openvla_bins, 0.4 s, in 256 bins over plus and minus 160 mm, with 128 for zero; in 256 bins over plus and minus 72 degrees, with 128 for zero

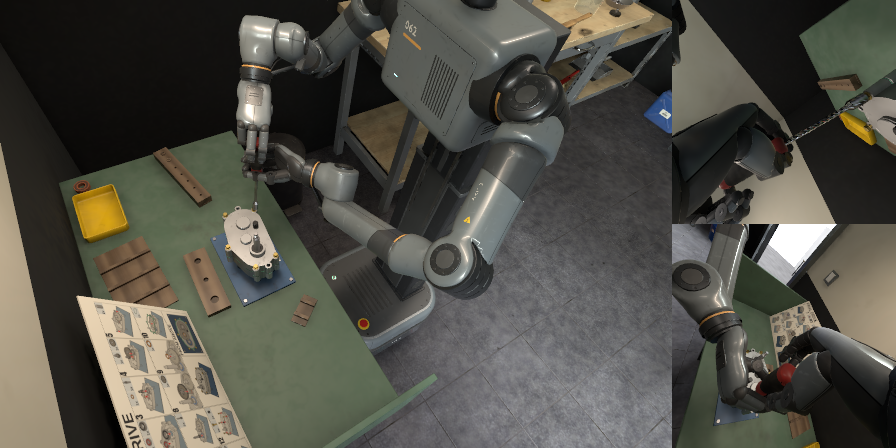R -171 -171 890, -19 62 76, 1 78 -63, 51, tips 17 13 124, 27 81 125, 6 81 124, -13 40 67. L -204 -121 940, -96 23 -16, 28 77 -58, 0, tips 16 -40 121, 24 -54 123, 6 -50 122, -13 -57 120. Base. Camera 1807, 10 -57 -82

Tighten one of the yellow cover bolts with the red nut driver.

128 128 128 128 128 128 89 128 138 128 127 119 128 128 119 128 128 128 128 128 128 128 128 128 128 0 127 129 129 128 128 128 128 128 128 128 129 128 128 128 128
